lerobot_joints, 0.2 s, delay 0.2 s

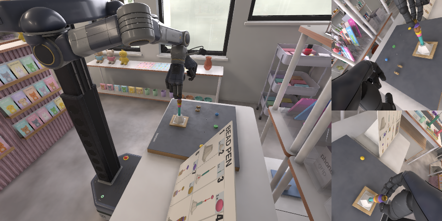R joints -9 102 -112 71 102 -99 164, 452 21 191, 0 17 -99, 1 -99 -17, 19, tips 15 30 125, 24 64 125, 6 64 126, -10 42 61, -22 40 56. L joints 75 87 -103 112 81 -42 3, 447 234 166, 0 0 -100, -82 57 0, 18, tips 17 -24 106, 17 -70 108, 6 -43 74, -10 -40 66, -22 -39 60. Torso joints 698. Base. Camera 602 -642 577, -26 78 -58, 96 29 -4
{"right_j1.pos": -8.7, "right_j2.pos": 101.8, "right_j3.pos": -112.4, "right_j4.pos": 70.5, "right_j5.pos": 101.5, "right_j6.pos": -99.4, "right_j7.pos": 164.0, "right_grip.pos": 19, "right_thumb_x.pos": 14.7, "right_thumb_y.pos": 30.3, "right_thumb_z.pos": 124.5, "right_index_x.pos": 23.7, "right_index_y.pos": 63.8, "right_index_z.pos": 125.3, "right_middle_x.pos": 6.3, "right_middle_y.pos": 63.9, "right_middle_z.pos": 125.6, "right_ring_x.pos": -9.9, "right_ring_y.pos": 41.8, "right_ring_z.pos": 61.4, "right_little_x.pos": -22.0, "right_little_y.pos": 40.3, "right_little_z.pos": 55.6, "left_j1.pos": 75.3, "left_j2.pos": 87.1, "left_j3.pos": -102.6, "left_j4.pos": 111.5, "left_j5.pos": 80.7, "left_j6.pos": -42.3, "left_j7.pos": 3.3, "left_grip.pos": 19, "left_thumb_x.pos": 16.7, "left_thumb_y.pos": -23.9, "left_thumb_z.pos": 106.3, "left_index_x.pos": 16.9, "left_index_y.pos": -70.1, "left_index_z.pos": 107.7, "left_middle_x.pos": 6.3, "left_middle_y.pos": -43.3, "left_middle_z.pos": 73.9, "left_ring_x.pos": -9.6, "left_ring_y.pos": -40.5, "left_ring_z.pos": 65.9, "left_little_x.pos": -21.5, "left_little_y.pos": -39.3, "left_little_z.pos": 59.6, "t1.pos": 697.9, "forward.pos": 0.0, "left.pos": 0.0, "turn_left.pos": 0.0}

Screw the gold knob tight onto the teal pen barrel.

{"right_j1.pos": -3.7, "right_j2.pos": 104.8, "right_j3.pos": -112.3, "right_j4.pos": 82.6, "right_j5.pos": 91.4, "right_j6.pos": -90.2, "right_j7.pos": 141.0, "right_grip.pos": 20, "right_thumb_x.pos": 14.4, "right_thumb_y.pos": 30.8, "right_thumb_z.pos": 124.6, "right_index_x.pos": 23.7, "right_index_y.pos": 64.0, "right_index_z.pos": 125.4, "right_middle_x.pos": 6.2, "right_middle_y.pos": 63.3, "right_middle_z.pos": 125.7, "right_ring_x.pos": -9.9, "right_ring_y.pos": 41.7, "right_ring_z.pos": 64.4, "right_little_x.pos": -22.0, "right_little_y.pos": 40.3, "right_little_z.pos": 58.1, "left_j1.pos": 75.3, "left_j2.pos": 87.1, "left_j3.pos": -102.6, "left_j4.pos": 111.6, "left_j5.pos": 80.6, "left_j6.pos": -42.3, "left_j7.pos": 3.4, "left_grip.pos": 19, "left_thumb_x.pos": 16.5, "left_thumb_y.pos": -24.3, "left_thumb_z.pos": 106.3, "left_index_x.pos": 17.0, "left_index_y.pos": -70.1, "left_index_z.pos": 107.7, "left_middle_x.pos": 6.3, "left_middle_y.pos": -43.4, "left_middle_z.pos": 73.3, "left_ring_x.pos": -9.6, "left_ring_y.pos": -40.5, "left_ring_z.pos": 65.3, "left_little_x.pos": -21.4, "left_little_y.pos": -39.3, "left_little_z.pos": 59.6, "t1.pos": 698.0, "forward.pos": 0.0, "left.pos": 0.0, "turn_left.pos": 0.0}
